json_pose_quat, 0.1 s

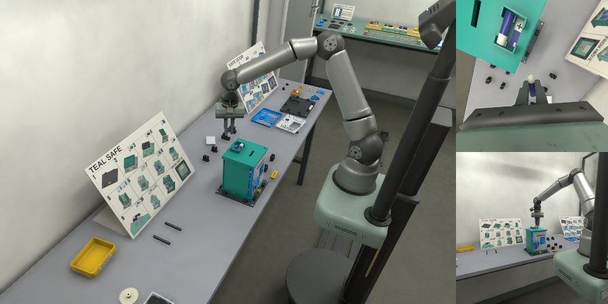R 555 61 208, 0 -1 -100, 85 52 0, 12. Camera 50 1105 989, 35 -71 -61, -89 -46 3
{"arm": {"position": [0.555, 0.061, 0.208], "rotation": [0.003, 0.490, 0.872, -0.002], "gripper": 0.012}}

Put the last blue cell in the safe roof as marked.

{"arm": {"position": [0.537, 0.081, 0.226], "rotation": [0.000, 0.553, 0.833, -0.002], "gripper": 0.000}}
